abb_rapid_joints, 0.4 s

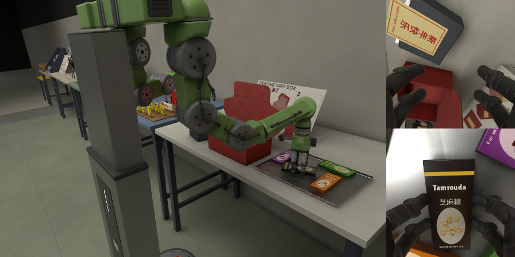R joints 12 2 41 60 134 128 96, 525 -288 27, 0 0 -100, 90 44 0, 51, tips 18 -33 146, 18 33 146, -18 33 146, -18 -33 146. L joints 23 0 80 34 136 153 -64, 532 302 199, 8 -30 -95, 97 26 0, 66, tips 18 41 146, 18 -41 147, -18 -41 147, -18 41 147. Torso joints 729. Base. Camera -372 -832 598, 54 76 -36, 80 -60 -7
T_ROB_R: MoveAbsJ [11.7,1.7,41.1,59.8,134.1,128.4,96.2], vmax, fine, tool0;
T_ROB_R: g_MoveTo 50.6;
T_ROB_R: Set_thumb [18.4,-33.4,146.5];
T_ROB_R: Set_index [18.4,33.1,146.5];
T_ROB_R: Set_middle [-18.4,33.2,146.4];
T_ROB_R: Set_ring [-18.4,-33.4,146.3];
T_ROB_L: MoveAbsJ [22.8,-0.3,79.6,34.2,135.9,152.7,-63.6], vmax, fine, tool0;
T_ROB_L: g_MoveTo 65.9;
T_ROB_L: Set_thumb [18.4,41.0,146.5];
T_ROB_L: Set_index [18.4,-40.9,146.7];
T_ROB_L: Set_middle [-18.4,-40.9,146.7];
T_ROB_L: Set_ring [-18.4,40.6,146.6];
Set_torso [728.5];
Set_base [0.0,0.0,0.0];

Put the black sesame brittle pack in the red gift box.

T_ROB_R: MoveAbsJ [7.9,-4.3,52.7,61.2,125.3,141.1,84.7], vmax, fine, tool0;
T_ROB_R: g_MoveTo 35.9;
T_ROB_R: Set_thumb [18.4,-19.2,143.6];
T_ROB_R: Set_index [18.4,12.3,141.5];
T_ROB_R: Set_middle [-18.4,12.6,141.5];
T_ROB_R: Set_ring [-18.4,-13.1,141.4];
T_ROB_L: g_MoveTo 66.1;
T_ROB_L: Set_index [18.4,-41.3,146.7];
T_ROB_L: Set_middle [-18.4,-41.3,146.7];
T_ROB_L: Set_ring [-18.4,41.0,146.7];
Set_base [-0.1,0.2,0.0];
